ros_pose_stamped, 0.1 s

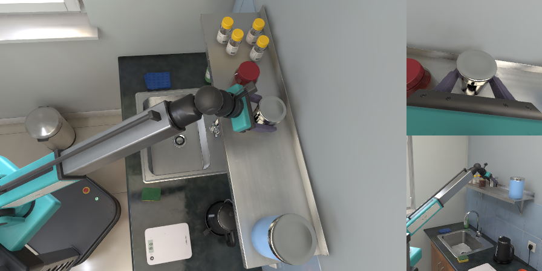R 796 -603 1576, 58 -58 -58, -71 -71 0, 82. Camera 337 -548 2359, 33 8 -94, 59 -80 13
pose: {position: {x: 0.7961, y: -0.6033, z: 1.5762}, orientation: {x: 0.820, y: -0.339, z: 0.425, w: 0.178}}
gripper: {position: 0.0822}

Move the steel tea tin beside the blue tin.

pose: {position: {x: 0.7839, y: -0.6116, z: 1.5771}, orientation: {x: 0.820, y: -0.340, z: 0.425, w: 0.178}}
gripper: {position: 0.0724}
